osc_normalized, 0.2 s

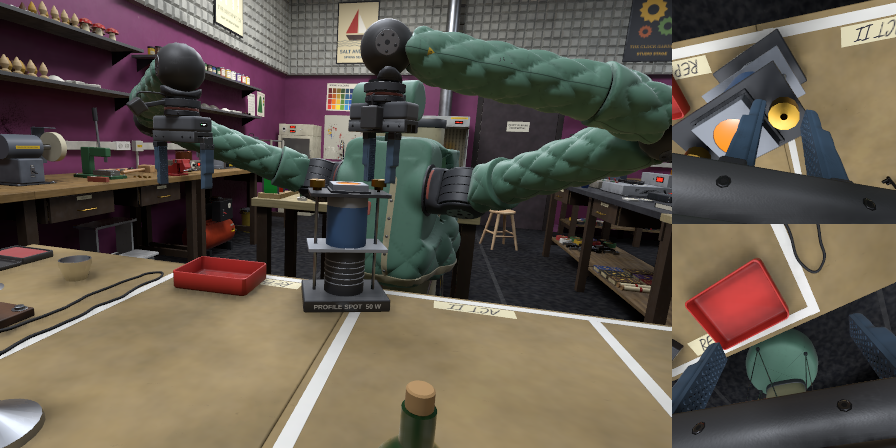R 718 -181 200, 0 0 -100, 0 -100 0, 110. L 620 191 231, 0 0 -100, 18 98 0, 33. Base. Camera 1277 449 280, -87 -45 -19, -47 88 4

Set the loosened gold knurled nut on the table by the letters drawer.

[0.000, 0.000, 0.000, 0.000, 0.000, 0.000, -1.00, 0.000, -0.002, 0.000, 0.000, 0.001, 0.148, 0.62, 0.000, 0.000, 0.000]
